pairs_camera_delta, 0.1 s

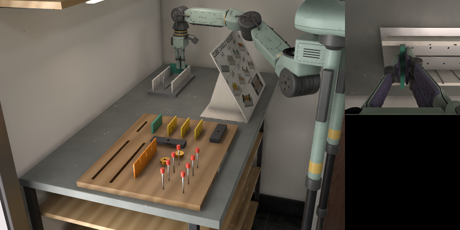R 44 -244 1985, 3 91 42, -35 40 -84, 7. Base. Camera 690, -3 -91 -42

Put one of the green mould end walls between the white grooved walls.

position x=+0 y=+4 z=+2 grip=-7 | base forward=+0 left=+0 turn_left=+0.0
